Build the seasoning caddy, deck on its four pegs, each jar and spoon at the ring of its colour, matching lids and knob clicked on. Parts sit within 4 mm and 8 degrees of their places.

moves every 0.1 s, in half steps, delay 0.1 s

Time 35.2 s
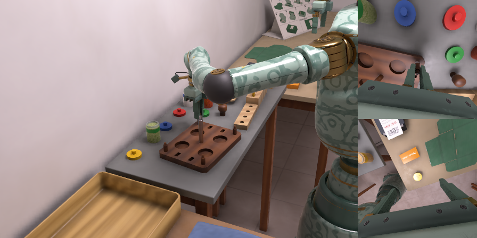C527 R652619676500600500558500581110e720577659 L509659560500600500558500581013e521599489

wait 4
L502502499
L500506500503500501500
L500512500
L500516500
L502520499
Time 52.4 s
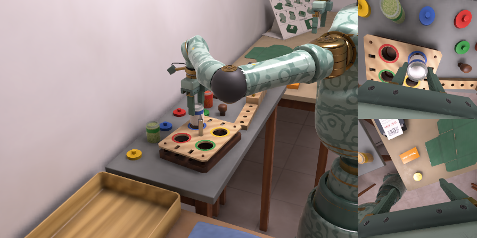C527 R652619676500600500558500581110e720576659 L506645545498600501559500581047e525592474

hold
L500502500
L500508500
L500518500502498499500
L500526500
L500538500500500500500
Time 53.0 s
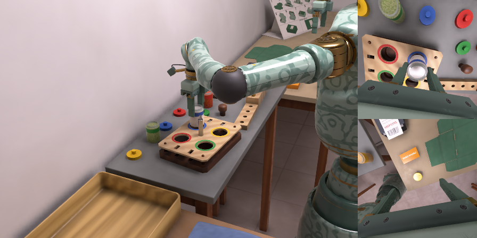C527 R652619676500600500558500581110e720576659 L506648545499600502558499582047e525593474

L502546499
L502540499
L502528499
L502512499
L500502500
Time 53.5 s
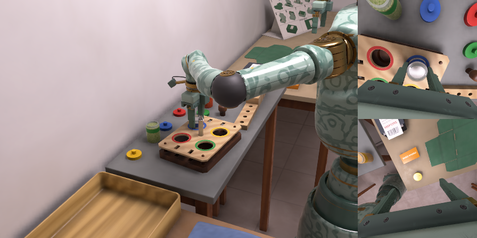C527 R652619676500600500558500581110e720576659 L506658545499600502558500581047e525595474

hold
hold
L500502500500500500513
hold
hold
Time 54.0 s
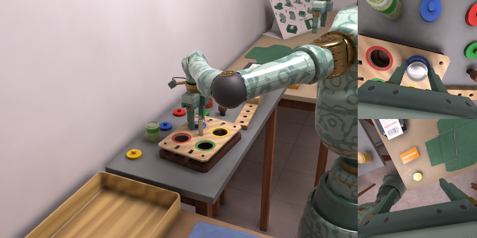C527 R652619676500600500558500581110e720576659 L506658545499600501558500581060e525596475

hold
L502486499
L500464500
L501440509
L506422523
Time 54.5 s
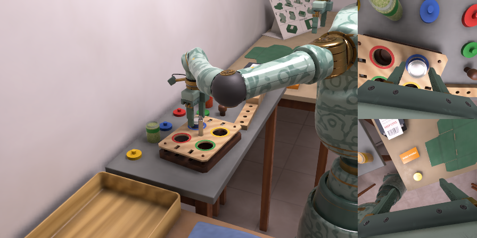C527 R652619676500600500558500581110e720576659 L506651546499600502558500581060e525594475

L513426547500500500503
L517450575
L520480593
L520502597e478494592
L522514596
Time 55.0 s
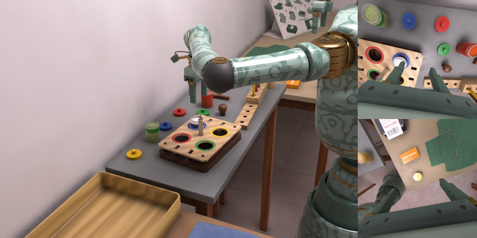C527 R652619676500600500558500581110e720576659 L510641565499600501558500581063e519590493

L522520596
L523522598
L522522599502500499500
L523524598
L521524595500500500500
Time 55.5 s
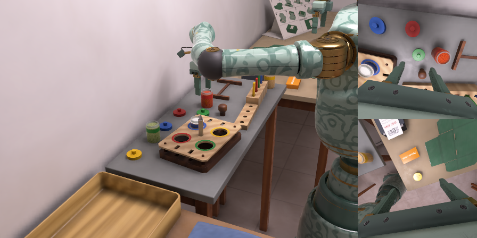C527 R652619676500600500558500581110e720576659 L517646592500600501558499581063e519592519

L517520582
L515514565
L510508539
L503504515
hold
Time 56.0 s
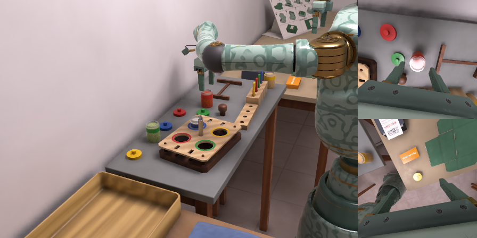C527 R652619676500600500558500581110e720576659 L520649606500600500558500582063e523594533

hold
hold
hold
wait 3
L499516498
L499532498500502500500
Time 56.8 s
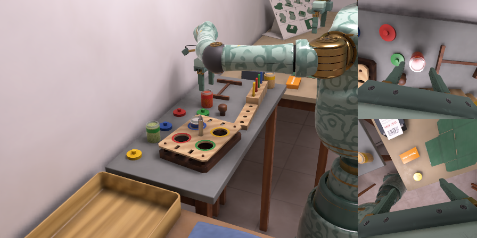C527 R652619676500600500558500581110e721576659 L520651606500600501558500582063e523595533

L502538499
L502534499
L502526499
L500516500
L500508500
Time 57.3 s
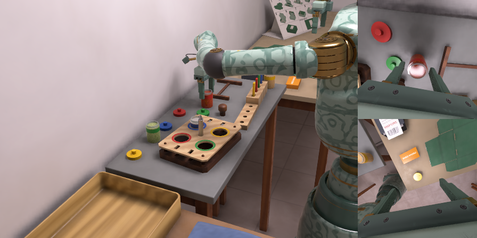C527 R652619676500600500558500581110e720576659 L520659606500600501559500581063e524600533

hold
hold
L500498500500500500467
hold
hold
L501500497
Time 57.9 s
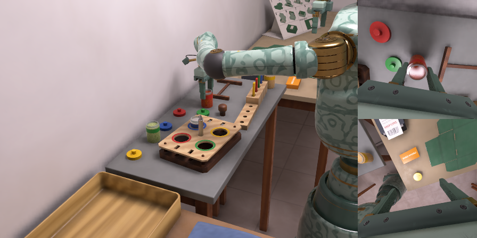C527 R652619676500600500558500581110e720576659 L520659606500600501559500581047e524600534

L501496497
L498476494
L497452488
L490434463
L480430439
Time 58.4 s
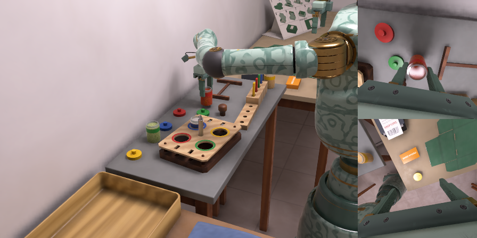C527 R652619676500600500558500581110e720576659 L519653604500600501559499581047e522595529

L474442419
L470458407
L468470403
L469476400
L467478399
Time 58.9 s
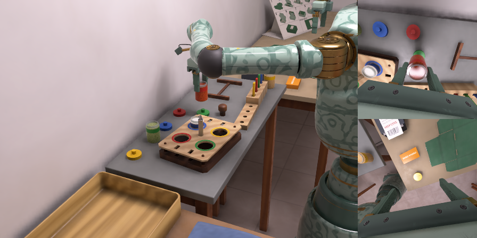C527 R652619676500600500558500581110e721576659 L511641581499600501559499581047e518589506

L467480399
L467480399
L467480399
L467478399
L467480399
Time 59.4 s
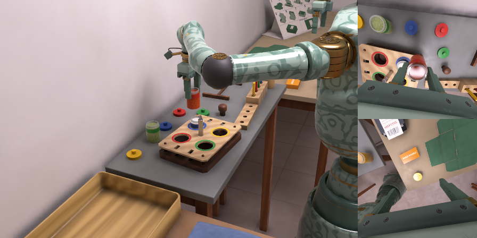C527 R652619676500600500558500581110e721576659 L502636555499600501559499581047e522588483

L466486397
L466496400
L470522409
L476544422
L485550450
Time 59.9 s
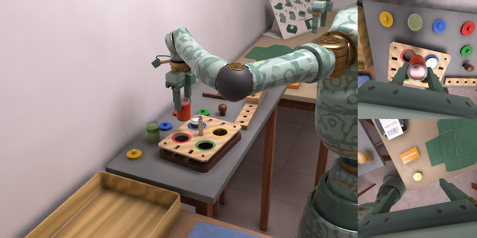C527 R652619676500600500558500581110e721576659 L494637530500600501559499581047e530589465

L493544478
L498526494
hold
hold
hold
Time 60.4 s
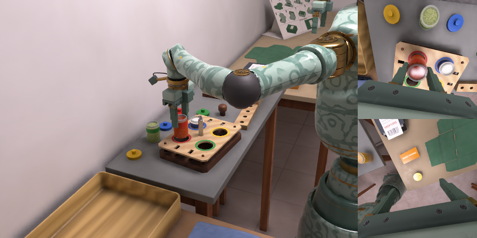C527 R652619676500600500558500581110e720576659 L492645525499600501559500581047e531590463

L501504502
L501508502500498500500
L501516502
L500526500
L500538500
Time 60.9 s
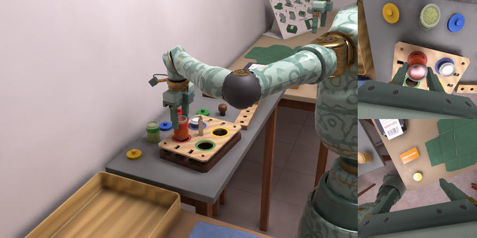C527 R652619676500600500558500581110e720576659 L492648526499600501558500581047e531591464

L500546500
L502540499
L502528499
L502512499
L501502502
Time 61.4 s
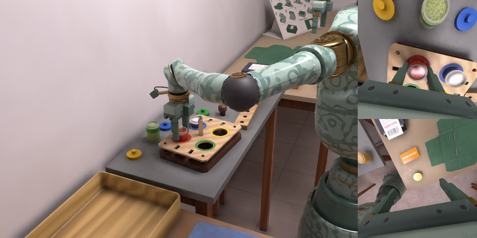C527 R652619676500600500558500581110e720576659 L492658525499600501558500581047e531593464

hold
hold
L500498500
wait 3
L502500499500500500513
hold
hold
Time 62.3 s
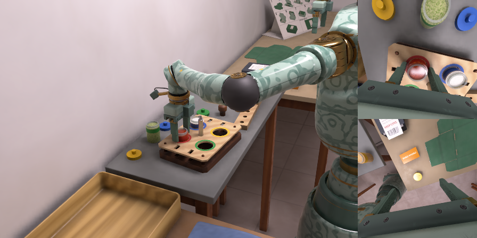C527 R652619676500600500558500581110e721576659 L492658526499600501558500581060e531593464

hold
L500498500
L500484500
L500464500
L488444511
L470432523500500500503
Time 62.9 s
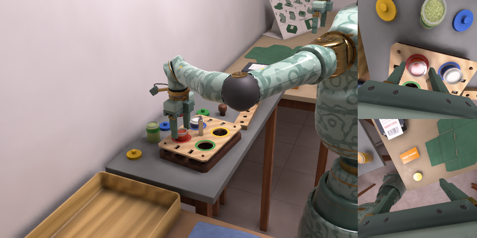C527 R652619676500600500558500581110e720576659 L491651526499600501558500581060e530592465

L449450539
L433482551
L425510556
L425524556500500500500
L438524547
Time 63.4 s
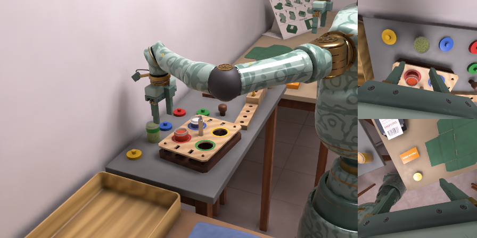C527 R652619676500600500558500581110e720576659 L474647539501600501558499581063e522593484

L456520535
L475512520
L489506505
hold
hold
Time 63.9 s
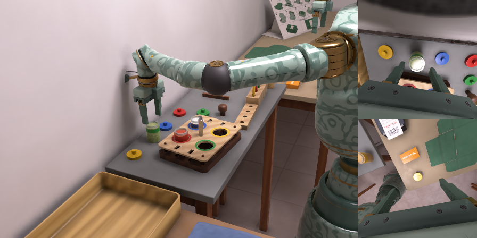C527 R652619676500600500558500581110e720576659 L468649544500600501558499581063e520595493

L500516500
L499532498
L499538498
L501536497499502503500
L502526499
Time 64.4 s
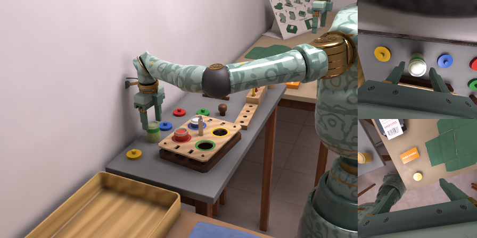C527 R652619676500600500558500581110e720576659 L467657544499600501558500581063e520598493

L502516499500500500500
L500508500
hold
hold
L502498499500500500467
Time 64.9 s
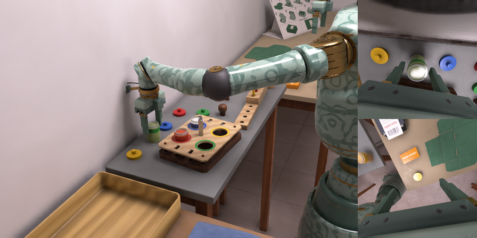C527 R652619676500600500558500581110e720576659 L467659544499600501558500581063e520599494

hold
hold
hold
L500496500
L502476499
L503452498
